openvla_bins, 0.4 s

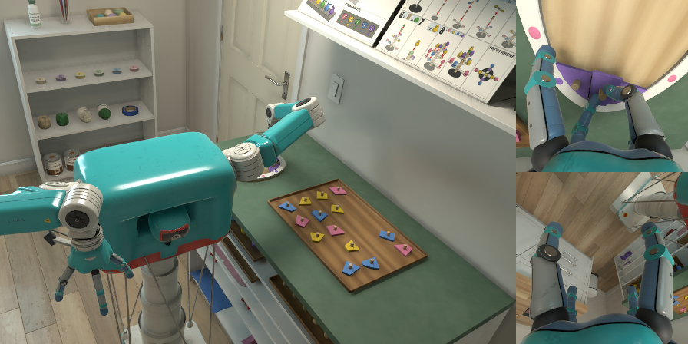R -346 240 959, -9 82 57, 87 -22 44, 126, tips 0 -73 123, 72 0 123, 0 72 123, -72 0 123. L 56 -69 1943, -9 81 58, -94 -26 23, 7, tips 0 10 123, 80 0 120, 0 -11 123, -80 0 120. Base. Camera 1094, 9 -82 -57

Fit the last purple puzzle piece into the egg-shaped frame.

128 128 128 128 128 128 255 128 128 128 128 128 128 128 128 128 128 128 128 129 136 133 128 129 129 0 128 128 128 128 128 128 128 128 128 128 128 128 128 128 128
